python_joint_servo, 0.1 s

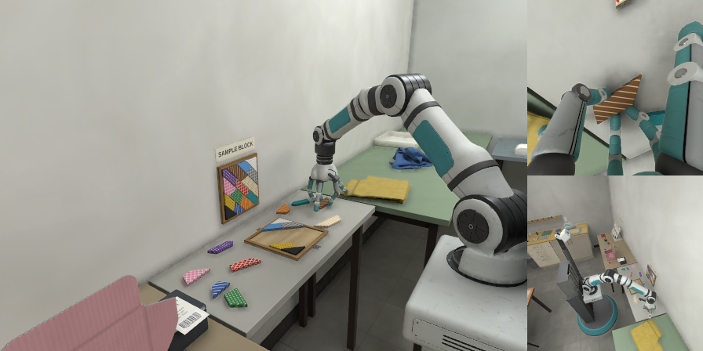R joints 32 45 76 0 60 -28, 608 -342 16, 0 0 -100, 100 -7 0, 35, tips 0 -25 147, 111 -36 130, 15 21 147, -15 21 147, -109 -36 132. Torso joints 412. Base. Camera 48 778 542, 57 -76 -32, -81 -59 -4
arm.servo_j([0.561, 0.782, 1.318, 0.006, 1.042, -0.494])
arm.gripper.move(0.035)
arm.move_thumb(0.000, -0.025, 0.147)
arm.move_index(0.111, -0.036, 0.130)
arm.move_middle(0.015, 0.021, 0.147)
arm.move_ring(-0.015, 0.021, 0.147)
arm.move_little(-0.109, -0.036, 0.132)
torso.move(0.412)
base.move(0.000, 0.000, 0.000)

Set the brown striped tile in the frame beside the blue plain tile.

arm.servo_j([0.561, 0.763, 1.319, 0.005, 1.055, -0.493])
arm.gripper.move(0.021)
arm.move_thumb(0.000, -0.021, 0.146)
arm.move_index(0.107, -0.035, 0.134)
arm.move_middle(0.012, 0.017, 0.145)
arm.move_ring(-0.013, 0.017, 0.145)
arm.move_little(-0.110, -0.036, 0.132)
